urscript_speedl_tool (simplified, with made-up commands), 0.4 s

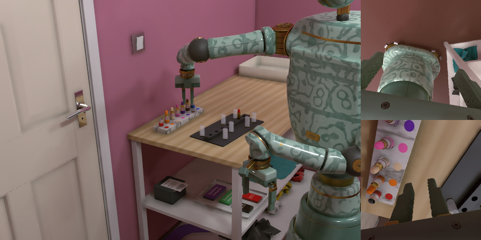R 8 678 1878, 0 100 0, 100 0 -1, 23. L 222 784 1222, 0 100 0, -55 0 84, 110. Base. Camera 801, -2 38 93, 100 4 0

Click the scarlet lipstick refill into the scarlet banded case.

right: speedl(in_tool([0.014, 0.229, 0.030, 0.00, -0.01, 0.00]), a=5)
right: rq_move(203)
left: speedl(in_tool([0.000, 0.000, 0.000, 0.00, 0.00, 0.00]), a=5)
left: rq_move(0)
set_base([0.000, 0.000, 0.000])
